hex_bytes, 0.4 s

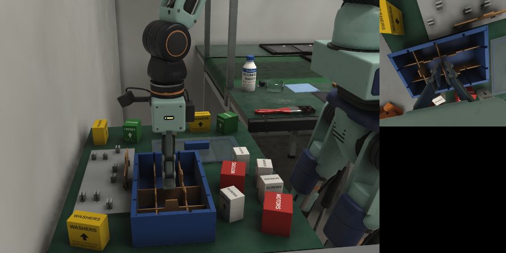R -43 387 649, -1 100 1, -11 -1 99, 13. Camera 1217, 0 39 92, 100 0 0

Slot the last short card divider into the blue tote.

8EC94D642804815405E7D
